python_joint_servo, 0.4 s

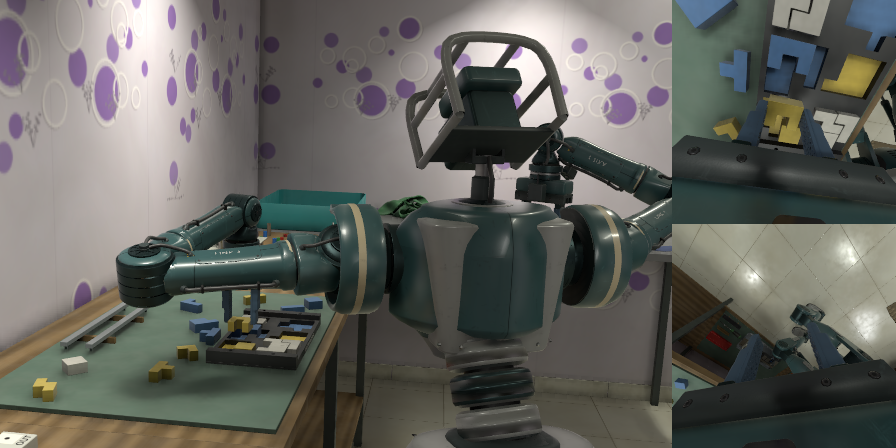R joints 115 64 -80 117 -64 113 -69, 341 -271 221, -1 0 -100, -78 -62 0, 57. L joints 130 97 -118 133 95 -101 17, 286 373 73, 1 -1 -100, -36 -93 0, 41. Torso joints 263. Base. Camera -1118 485 499, 97 -20 -17, -20 -98 3
right.servo_j([2.006, 1.114, -1.403, 2.046, -1.110, 1.964, -1.203])
right.gripper.move(0.057)
left.servo_j([2.270, 1.693, -2.056, 2.324, 1.659, -1.766, 0.297])
left.gripper.move(0.041)
torso.move(0.263)
base.move(0.000, 0.000, 0.000)

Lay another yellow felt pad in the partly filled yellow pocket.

right.servo_j([2.006, 1.114, -1.403, 2.047, -1.110, 1.964, -1.203])
left.servo_j([2.250, 1.764, -2.040, 2.354, 1.630, -1.795, 0.283])
left.gripper.move(0.038)
